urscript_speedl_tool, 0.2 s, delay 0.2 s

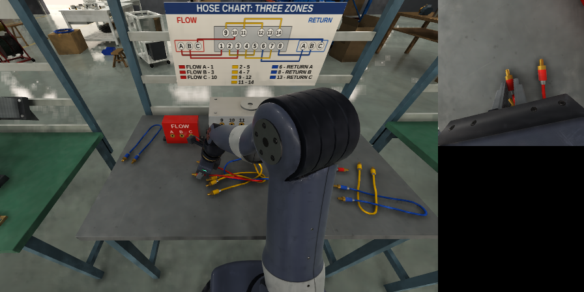R -74 560 426, -35 94 6, 19 1 98, 15. Base. Head 0 44. Camera 585, 0 69 72, 100 0 0

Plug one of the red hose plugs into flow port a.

speedl(in_tool([0.021, 0.024, -0.266, -0.28, 0.13, 0.68]), a=5)
rq_move(255)
set_base([0.000, 0.000, 0.00])
set_head([0.00, 0.00])
